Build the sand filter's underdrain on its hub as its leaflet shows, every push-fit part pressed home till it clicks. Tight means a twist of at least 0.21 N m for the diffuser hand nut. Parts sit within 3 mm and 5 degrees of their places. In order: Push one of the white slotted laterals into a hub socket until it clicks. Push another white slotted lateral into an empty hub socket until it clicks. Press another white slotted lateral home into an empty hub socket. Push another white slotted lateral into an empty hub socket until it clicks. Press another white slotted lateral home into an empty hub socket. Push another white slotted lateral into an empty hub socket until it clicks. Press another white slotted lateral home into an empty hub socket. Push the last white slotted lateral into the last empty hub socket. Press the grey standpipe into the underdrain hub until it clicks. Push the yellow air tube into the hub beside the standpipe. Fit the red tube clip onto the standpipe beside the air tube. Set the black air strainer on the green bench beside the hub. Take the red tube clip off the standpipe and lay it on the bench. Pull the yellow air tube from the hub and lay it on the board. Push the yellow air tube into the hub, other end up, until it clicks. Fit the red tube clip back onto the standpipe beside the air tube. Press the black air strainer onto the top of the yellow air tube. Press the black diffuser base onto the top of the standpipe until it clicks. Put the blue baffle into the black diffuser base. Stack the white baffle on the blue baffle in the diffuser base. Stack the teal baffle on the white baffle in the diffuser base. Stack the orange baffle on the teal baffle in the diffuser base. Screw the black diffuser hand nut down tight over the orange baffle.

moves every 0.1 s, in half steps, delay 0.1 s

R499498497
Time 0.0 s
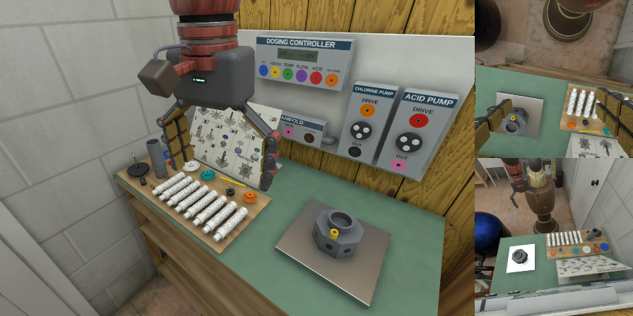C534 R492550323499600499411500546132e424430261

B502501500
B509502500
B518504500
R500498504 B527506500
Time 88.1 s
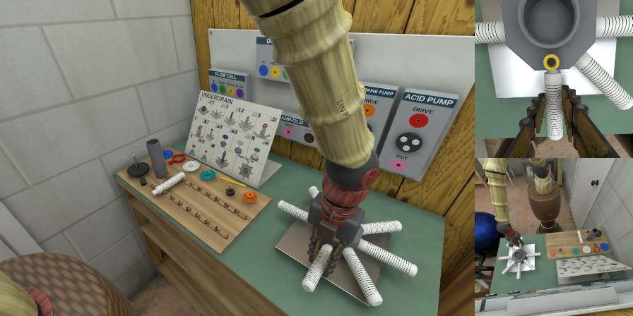C534 R546623331499600500577501436026e488470307

R518494522505500494500
R522494524
R520494523505498494500
hold
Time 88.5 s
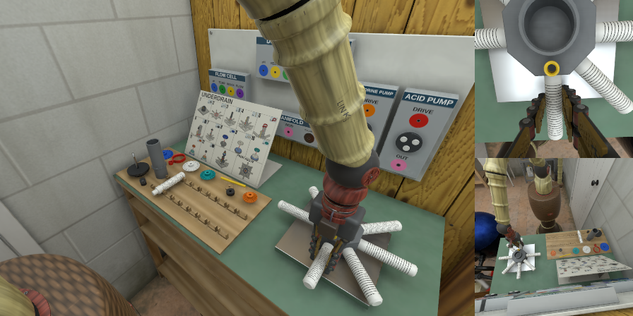C534 R546623332499600500577501436026e488471308

R509494509502500496500
R502494501500500500500
R498494499498500499500
R496494496498500499500
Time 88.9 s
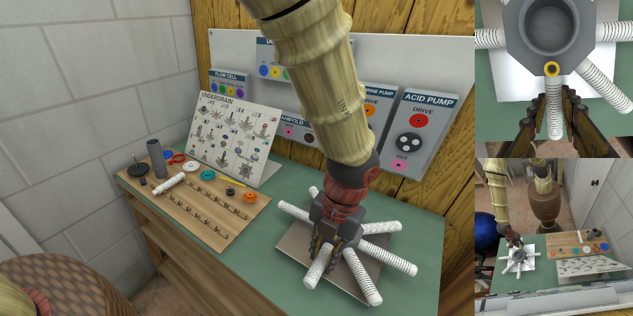C534 R547623332499600499577500436026e488470307

hold
hold
R495494497500500500512
hold
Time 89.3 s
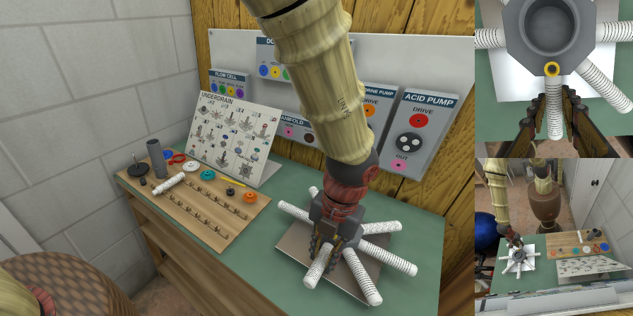C534 R547623332499600499577500436026e488470307

hold
hold
hold
R498498499
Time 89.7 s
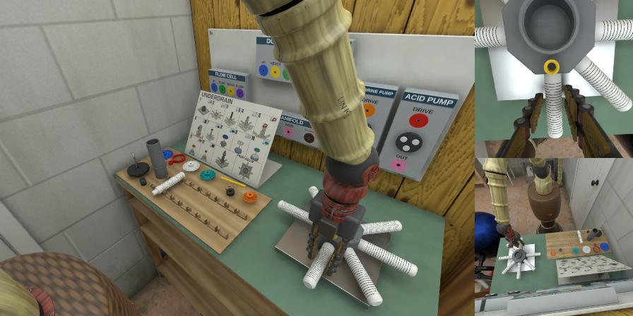C534 R546622332499600499577500436038e487469307

R500490500
R498476499
R491454505500490500500
R479432512500474500500
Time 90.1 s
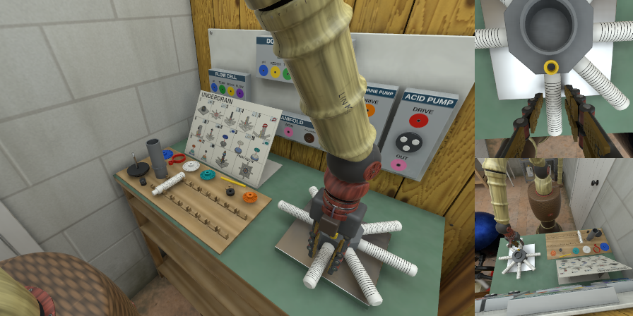C534 R546619332499600499578500437038e486467307

R460424527500456500500
R435436541500442500500
R416458557500434500500
R410478565500430500500
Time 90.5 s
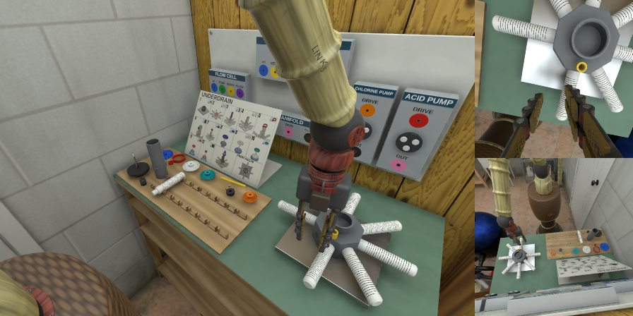C534 R535606340500600499595500470038e474457308

R407492566499430502500
R406500563499430502500
R406506565499432502500
R406508565502432501500
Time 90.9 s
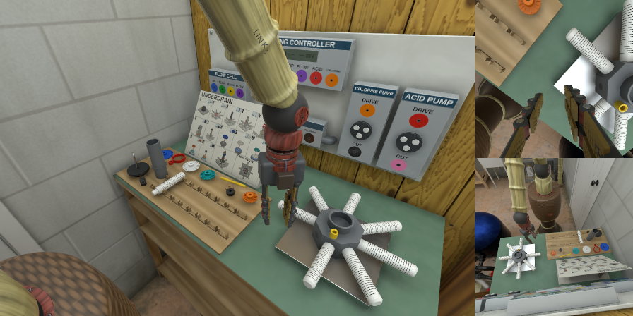C534 R516606353501600498598500518038e464454315

R406510565502430501500
R406508565502430501500
R404510564501430503500
R406510565501430503500
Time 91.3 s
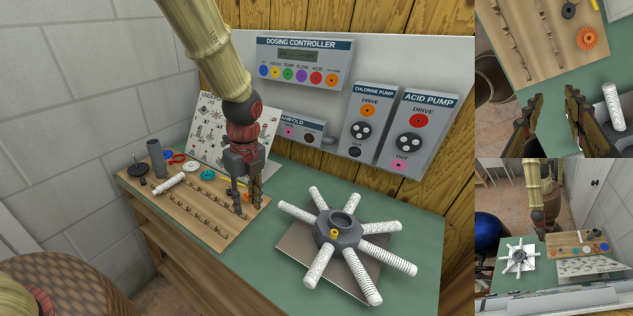C534 R498608366501600499578500563038e455453322

R406510565501430503500
R407510566502430501500
R406510565502430501500
R407510566501432503500
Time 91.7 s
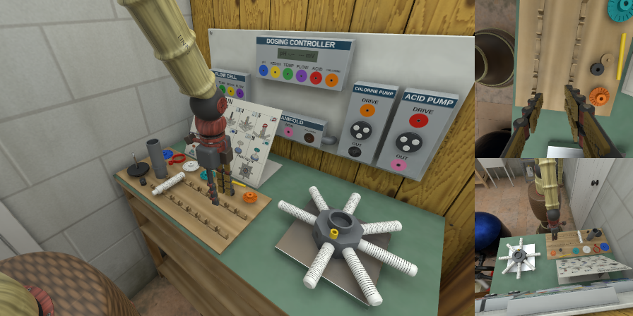C534 R479611379502600499539500592038e447454329

R407510566501432503500
R407510566501430503500
R408510564502430501500
R408510564502430501500
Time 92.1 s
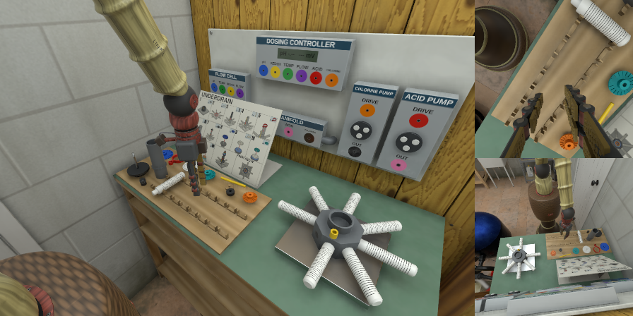C534 R460613393501600499491501600038e437457337

R408510564501430503500
R407508566501430503500
R411508563501434503500
R418508558501438503500
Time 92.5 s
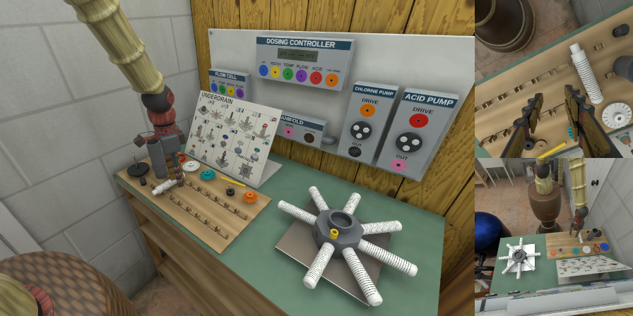C534 R441615406501600500445501584038e428461345

R432506547501448503500
R451504536502462501500
R471500522502476501500
R488498507
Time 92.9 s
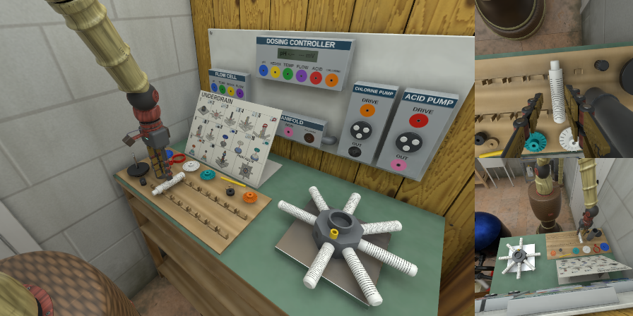C534 R430617414501600500424501565038e422464350

R498498499
hold
hold
hold
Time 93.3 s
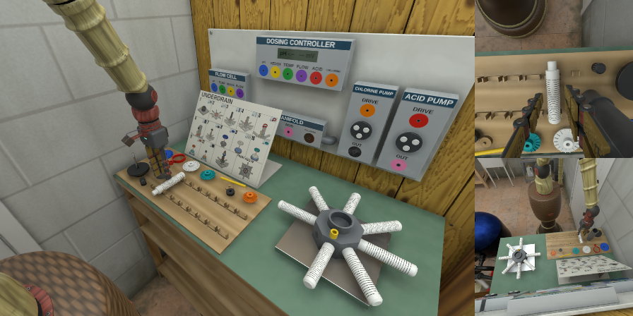C534 R430617414500600500423500564038e422464350

hold
R504496497
R504496496
hold
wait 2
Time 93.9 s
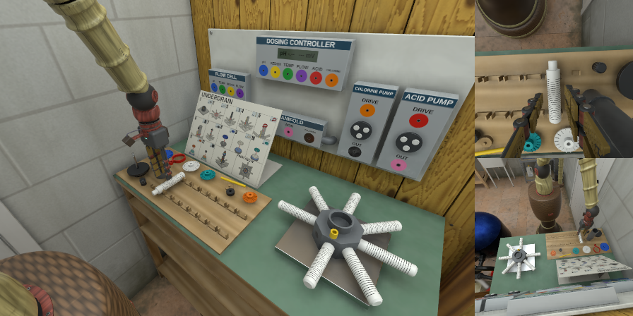C534 R430617414500600500423500564038e423464350

R501520498
R503542499
R504552497
R502540501
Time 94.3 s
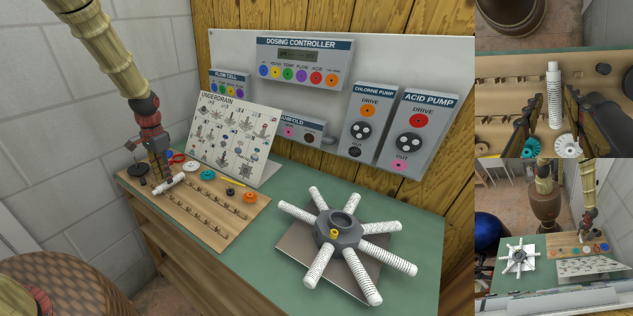C534 R431624414500600500423500564038e423468354

R500528496
R500520496
R501508498
hold
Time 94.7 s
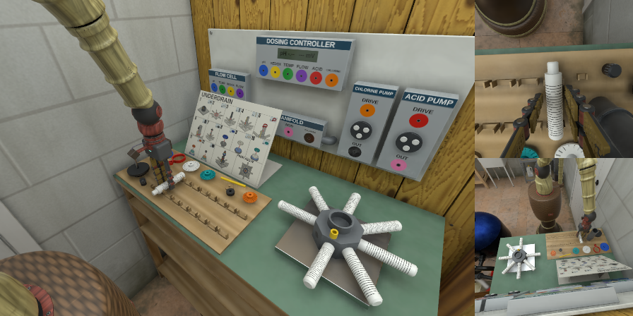C534 R431629414500600500423500564038e423472356

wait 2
R499498497500500500480
hold
Re505500513
R502496496
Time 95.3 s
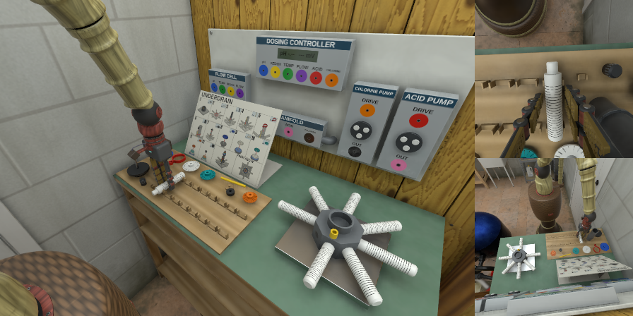C534 R430629414500600500423500564038e423472356

R502496496
hold
hold
hold
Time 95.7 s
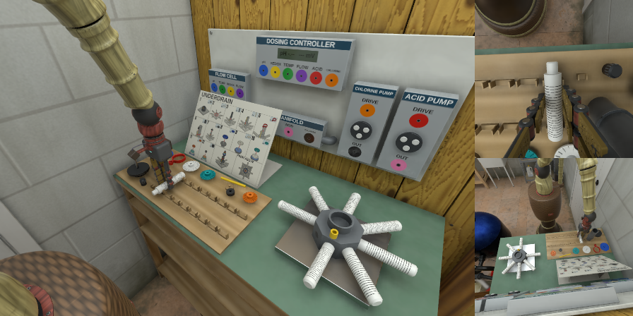C534 R431629414500600500423500564027e423472357

hold
hold
R502486496
R502470496
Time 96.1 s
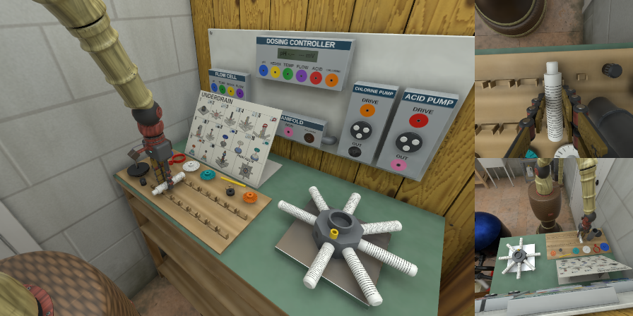C534 R431629414500600500423500564026e423471356

R514454489500492500500
R536444473500476500500
R564448456500458500500
R586464440500442500500
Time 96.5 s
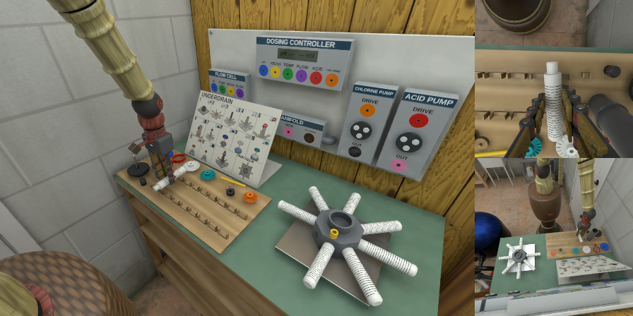C534 R437619410500600501414500551026e427464349

R598480432498434499500
R602490430498432499500
R602494430499432497500
R601498427499432497500
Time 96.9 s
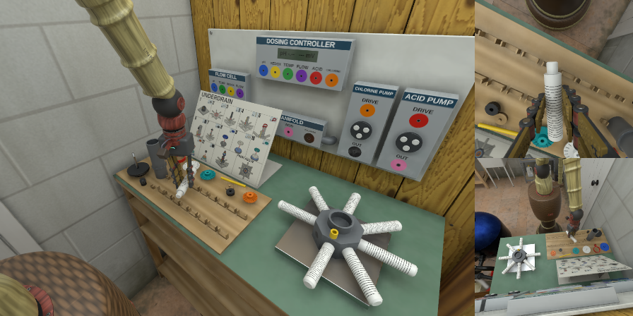C534 R457617396499600501400499507026e438460341

R600498429499430497500
R600498429497430496500
R602498430500430496500
R603498431499432497500
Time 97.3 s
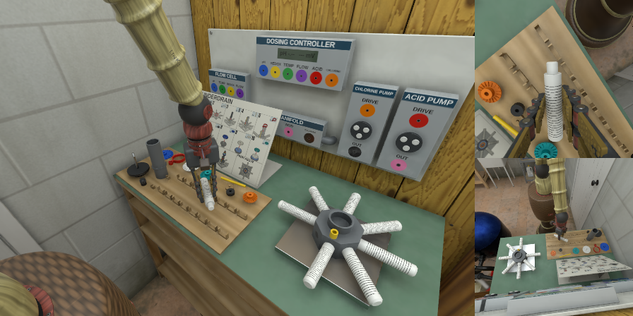C534 R477617382499600500408499460026e449459334

R602500428499432497500
R602500430499432497500
R602500430499430497500
R603498431497430496500
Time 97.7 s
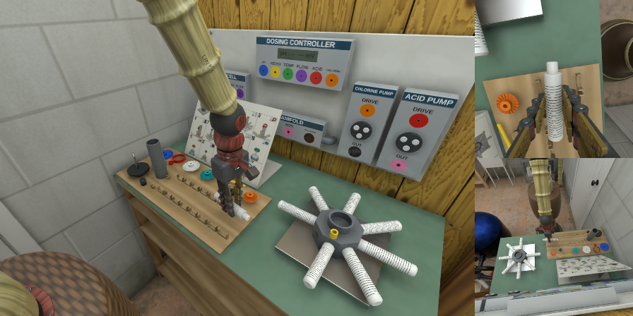C534 R498618369499600501437500422026e460459327

R603500431497430496500
R601502432499432497500
R597506434499434497500
R592510441499438497500
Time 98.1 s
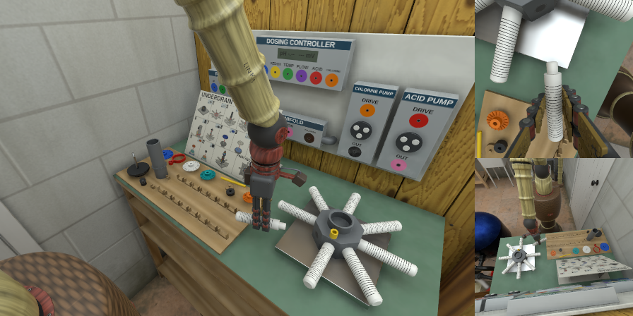C534 R518618355499600501479500402026e472462319

R576514455499448497500
R554516471499462497500
R529512486499476497500
R511506496
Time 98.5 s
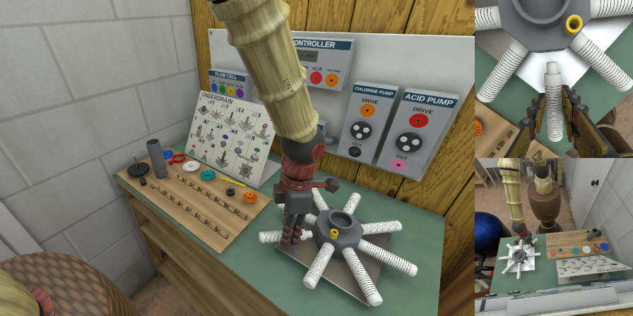C534 R530622348499600501508501400026e479466316

hold
hold
hold
R498496499
hold
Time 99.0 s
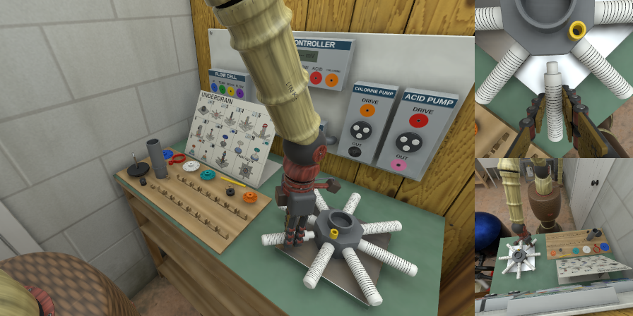C534 R531622348500600500509500400026e480467316

R497496501
R495496502
hold
hold
hold
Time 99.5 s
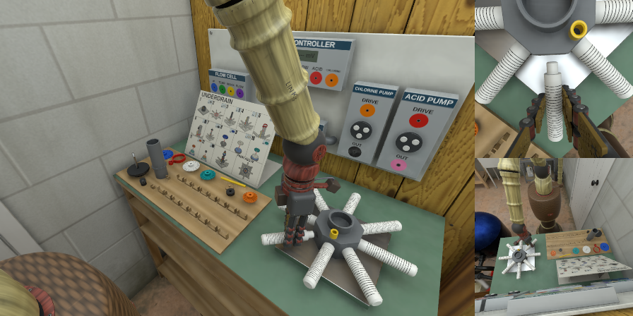C534 R530622349500600500509500400026e479467316

R504498497
R510502498498500499500
R512502499
R511500501
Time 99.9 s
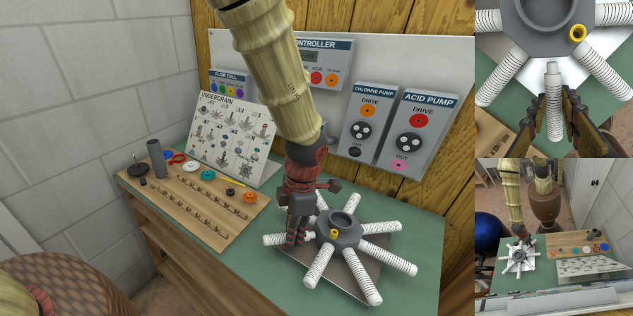C534 R532623349500600500509500400026e480468317

R512496499501500498500
R512496499
R509496500
hold
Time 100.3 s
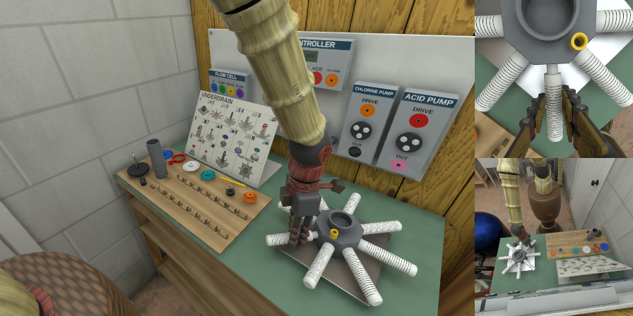C534 R534623349500600500510500400026e482469317

hold
hold
R510494498
R518494500499500497500
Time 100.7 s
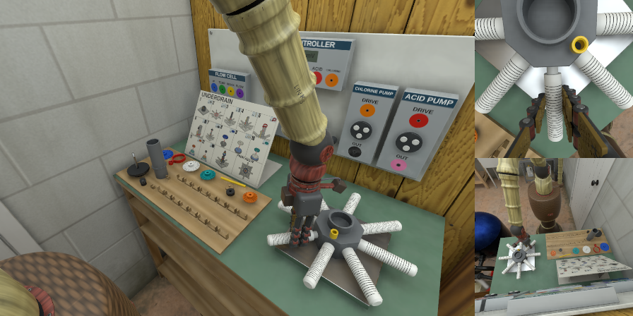C534 R535623349500600500510500400026e482469317

R526494502500502496500
R528494503501502494500
R527494500502502492500
R532494503503502490500
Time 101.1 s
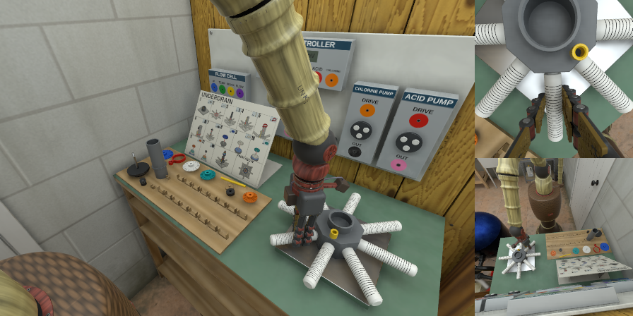C534 R536623349501600499510499401026e483470317

R532494503
R530492502
R520492501502500496500
R509492500500502500500
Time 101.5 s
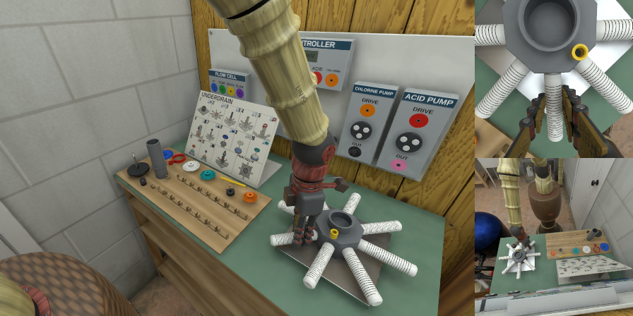C534 R537624349501600500510500401026e483470317

R504494500499502502500
R503494499
hold
hold
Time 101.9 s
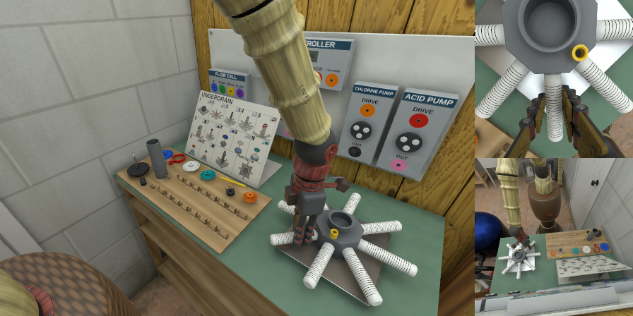C534 R537623349500600499510499400026e483470317

R508494497501500498500
R512494499503500495500
R518494500502502492500
R524494501499502493500
R525494503487502491500
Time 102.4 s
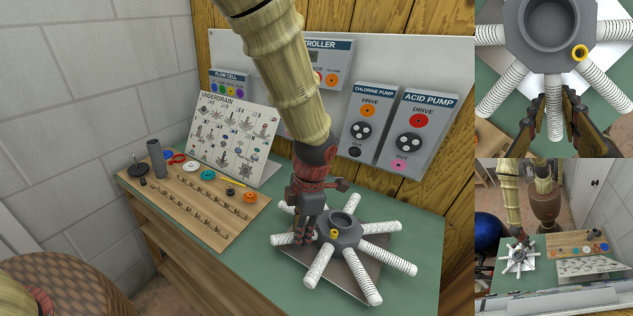C534 R537623349501600499510499400026e483470317

R525494503476500490500
R525494503493500492500
R521494502517500497500
R521492499511500496500
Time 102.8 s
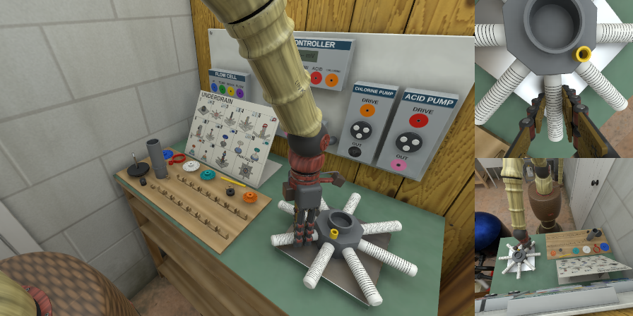C534 R537624350502600491510491401026e483471319

R520494501487500494500
R519494503495502493500
R517494502516502495500
R518494500509500495500
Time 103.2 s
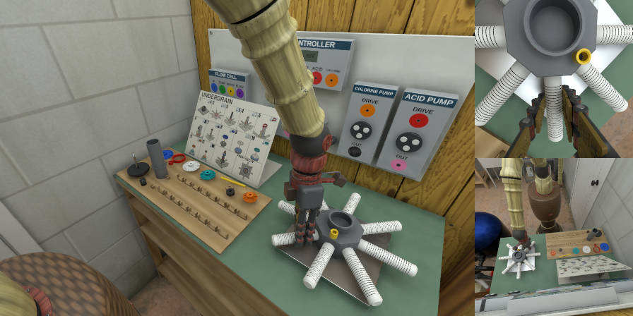C534 R538624350502600492510492401026e483471319

R518494500488500492500
R517494502495502493500
R515494501518500495500
R509492495522500500500
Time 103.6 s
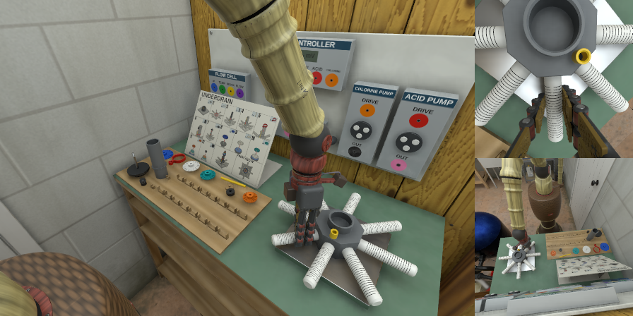C534 R538624350502600492509492401026e483471319

R502492496511500501500
R496494498500502500500
R492494498500502500500
hold
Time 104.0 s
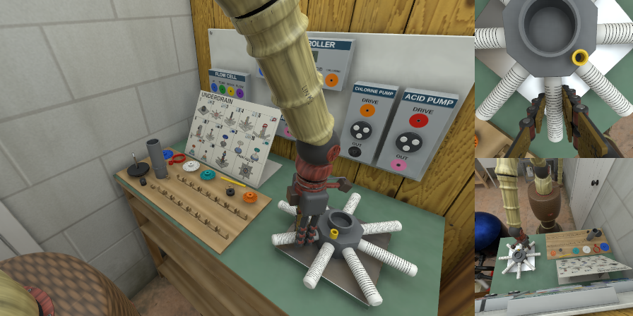C534 R538623349500600500510500400026e483470317

hold
R497494496501500498500
R501494498500500496500
R510494498501502494500
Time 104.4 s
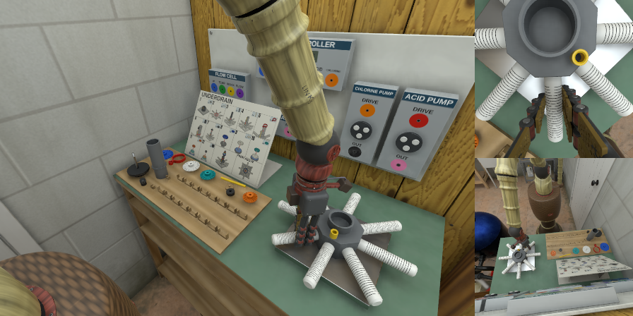C534 R538623349500600500510500401026e483469317

R515494501497502492500
R517494502487502491500
R516494503476500490500
R514494503492500494500
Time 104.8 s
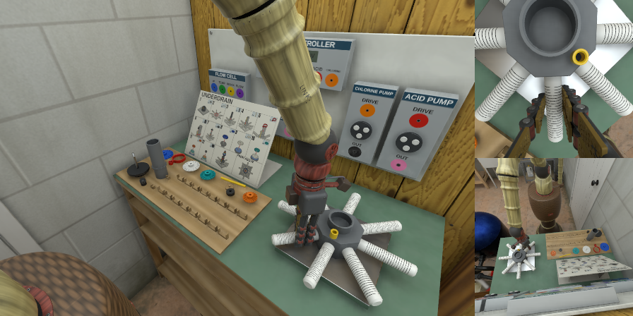C534 R538624350502600494509494401026e483471321

R515494501515500496500
R516494499509498495500
R515494501488500492500
R515494501495502493500
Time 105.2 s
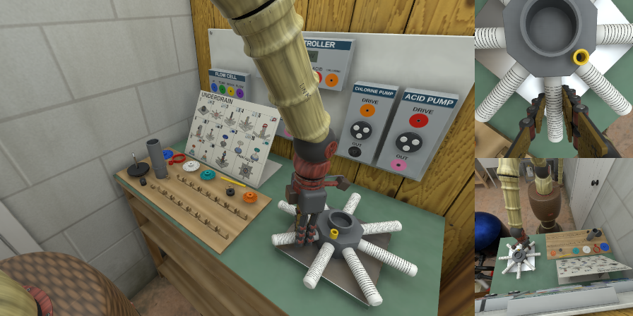C534 R538624349502600494510493401026e483471321

R513494500517500497500
R509492495522500500500
R500494496511502501500
R495494497500502500500
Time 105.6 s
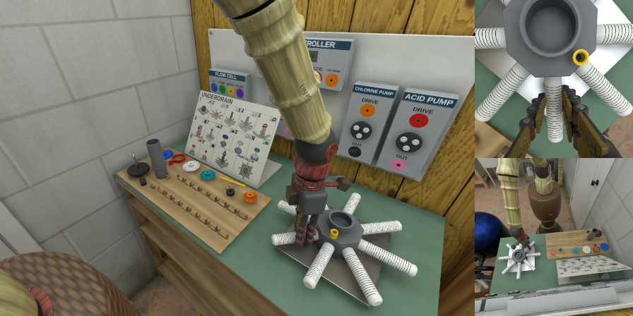C534 R538623349501600500510500401026e483470317

R492494498499502502500
hold
hold
hold
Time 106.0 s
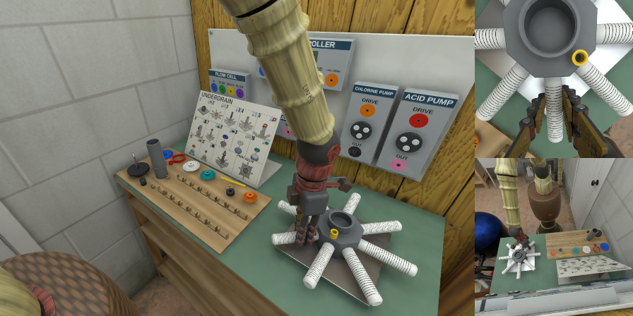C534 R538623349500600500510500400026e483469317

R493496496500502500536
hold
hold
hold
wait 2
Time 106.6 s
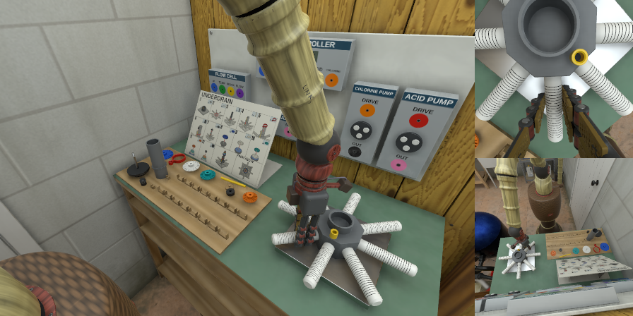C534 R537623349500600500509500400033e483469317

R497496501500502500500
R497494501
R497482501500500500500
R495466502
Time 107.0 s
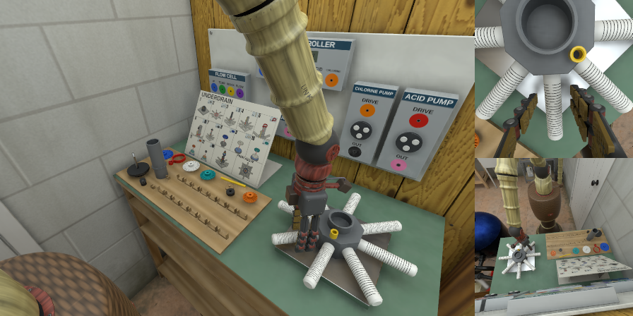C534 R537623349500600500508500400062e483469317

R479442512501508498500
R455426527500520500500
R426426550500532500500
R406440568500540500500
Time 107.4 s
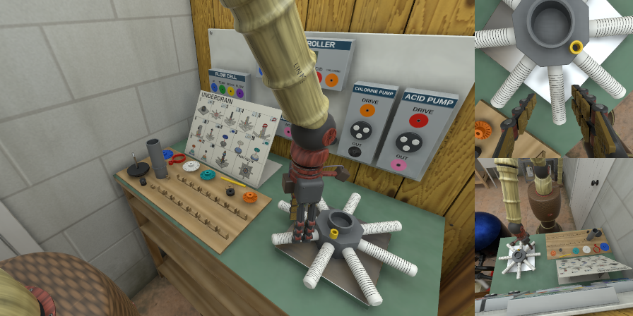C534 R532611353500600500500500400062e473459316

R393456577502542501500
R389464579501544503500
R388472578501544503500
R388476578501544503500
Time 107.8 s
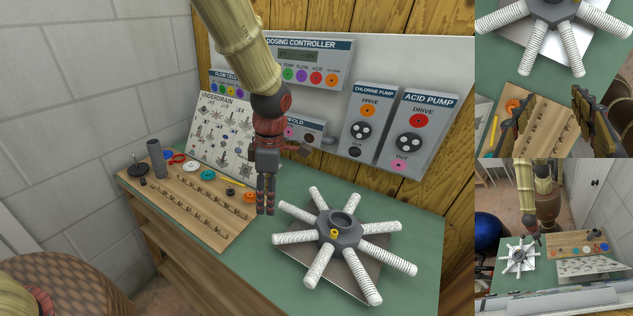C534 R511603368501600500470500405062e459453322

R386478577501544503500
R387476580502544501500
R387476580502544501500
R387476580503542504500
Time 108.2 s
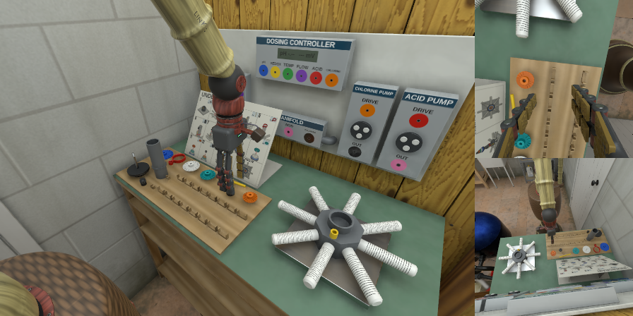C534 R488599384501600499442500418062e447450327

R389476579503542504500
R389476579501544503500
R389478579501544503500
R389478579503544504500
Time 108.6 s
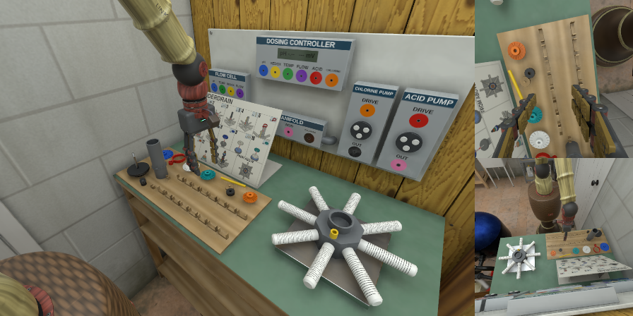C534 R466594400501600499421500439062e436450333

R388478578504544502500
R389476579502544501500
R389476579501544503500
R390476577501544503500
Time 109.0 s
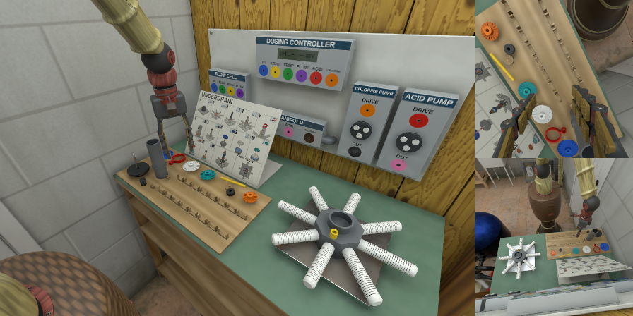C534 R443590416501600500406501466062e425451340

R397478574503540504500
R407480566501536503500
R429482550501528503500
R452486534502520501500
